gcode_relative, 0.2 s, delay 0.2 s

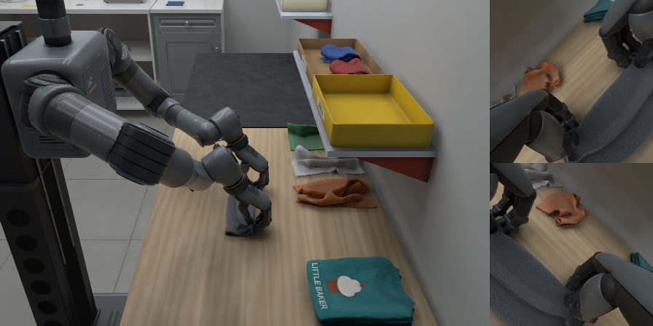R 511 -105 20, -13 -1 -99, 99 9 -13, 0, tips 18 45 120, 25 61 124, 6 60 125, -13 55 121. L 514 65 21, -12 2 -99, -97 22 12, 2, tips 18 -42 121, 25 -61 124, 6 -60 124, -13 -55 121. Base. Camera 477 -1061 782, 1 86 -51, 100 -1 0

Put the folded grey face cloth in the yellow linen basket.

T1 G91 G1 X-1.9 Y-0.2 Z16.0 A0.0 B-0.5 C0.5 S0.0
T1 M100 (middle) 0.0 -1.1 -0.6
T2 G91 G1 X-3.5 Y0.4 Z15.5 A0.3 B-0.3 C0.5 S0.0
T2 M100 (middle) 0.0 1.0 -0.1
